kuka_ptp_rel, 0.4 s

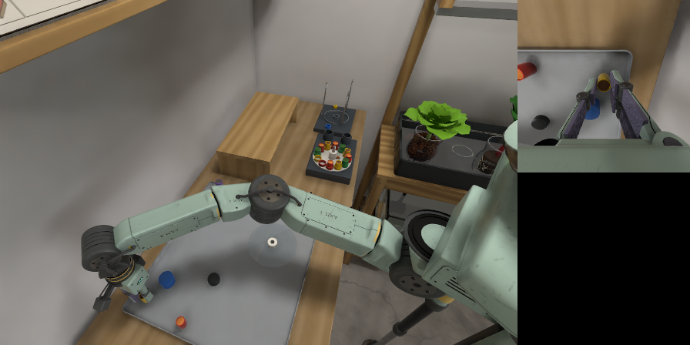R joints -15 102 -98 54 -76 91 -42, 722 447 40, 0 0 -100, 94 35 0, 20. Torso joints 618. Base. Camera 295 427 762, 49 -51 -71, -74 -67 -3

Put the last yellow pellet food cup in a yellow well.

PTP_REL {A1 0.01, A2 1.19, A3 0.89, A4 -0.87, A5 0.85, A6 1.48, A7 -1.12}
GRIP(15.4)
